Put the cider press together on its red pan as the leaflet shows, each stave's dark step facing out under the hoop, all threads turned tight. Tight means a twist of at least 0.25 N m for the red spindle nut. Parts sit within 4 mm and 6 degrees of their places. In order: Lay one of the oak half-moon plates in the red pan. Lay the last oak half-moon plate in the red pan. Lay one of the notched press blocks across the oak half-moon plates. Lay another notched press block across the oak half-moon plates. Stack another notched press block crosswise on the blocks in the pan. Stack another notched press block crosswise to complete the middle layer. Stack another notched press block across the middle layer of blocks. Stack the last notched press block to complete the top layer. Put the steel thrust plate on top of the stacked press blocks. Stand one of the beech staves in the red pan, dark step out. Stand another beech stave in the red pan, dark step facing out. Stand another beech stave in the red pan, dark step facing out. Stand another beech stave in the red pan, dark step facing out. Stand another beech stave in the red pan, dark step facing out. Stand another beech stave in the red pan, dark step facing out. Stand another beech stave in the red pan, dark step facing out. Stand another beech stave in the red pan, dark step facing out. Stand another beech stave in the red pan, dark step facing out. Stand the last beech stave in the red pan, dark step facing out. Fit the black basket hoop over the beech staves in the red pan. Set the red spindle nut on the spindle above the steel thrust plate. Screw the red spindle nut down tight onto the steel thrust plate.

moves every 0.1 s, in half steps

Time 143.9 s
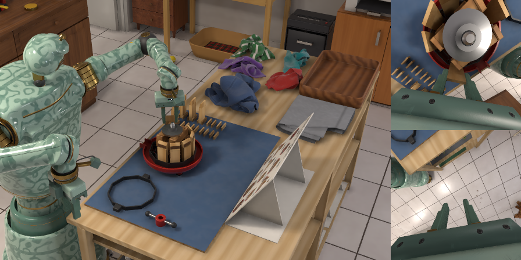C534 R424750515500600500573500432034e354714521 L479784683500600500402500481036e451733751

L500510500500500498500
L500510500
L500510500500500500500
L498512500
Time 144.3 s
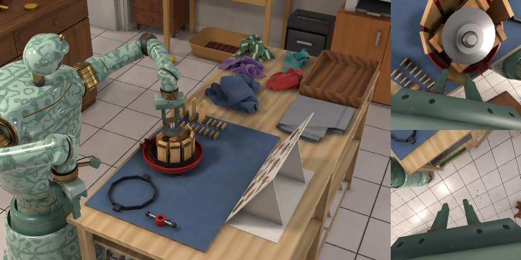C534 R424750515500600500573500432034e354714521 L479786683501600500402501481036e452734751

L498512500
L498510502
L498510502
L498510500
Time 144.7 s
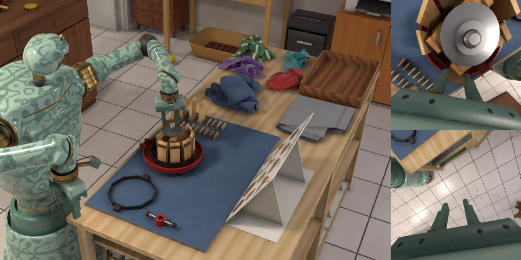C534 R424750515500600500573500432034e354714521 L479789683501600499402501481036e452735751

L498510500
L498508500
hold
hold
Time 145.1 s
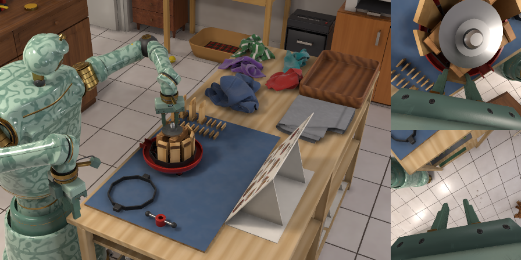C534 R424750515500600500573500432034e354714521 L479790683501600500402501481036e452736751

L500500500
hold
hold
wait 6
L500500500500500500511
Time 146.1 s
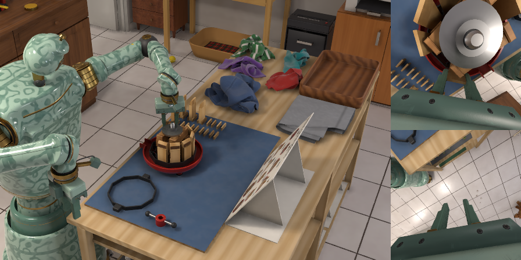C534 R424750515500600500573500432034e354714521 L479790683501600500402501481036e452736751

hold
hold
hold
L498492502
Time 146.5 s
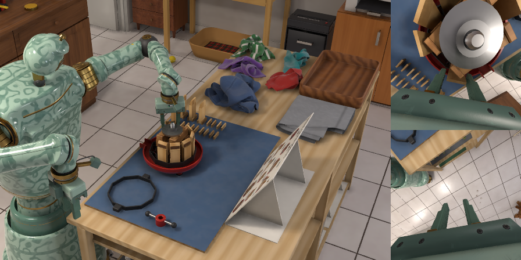C534 R424750515500600500573500432034e354714521 L479790683500600500402500481047e452736750

L498478502
L498466500
L500460500
L500460500
